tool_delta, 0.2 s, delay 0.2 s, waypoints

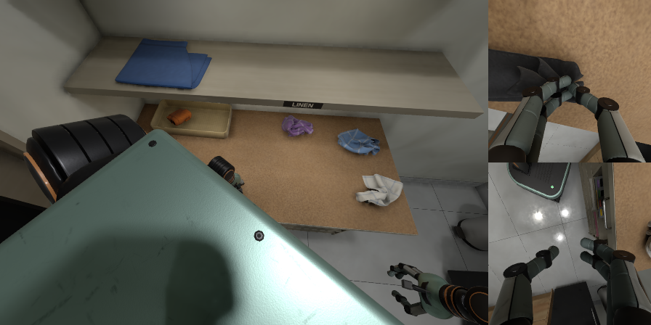R 448 646 -62, -6 99 9, 27 -7 96, 32, tips 0 -25 145, 12 24 147, -12 24 146. L -40 787 286, 16 98 7, 91 -18 37, 0, tips 0 7 146, 12 -6 148, -12 -2 147. Base. Head 40 62. Camera 1633, 0 88 47, 100 0 0

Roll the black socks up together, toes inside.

R500500500500500500501t500500500i500500500m500501500 L500492493486500500500t500473483i500522488m500520489 B500500499
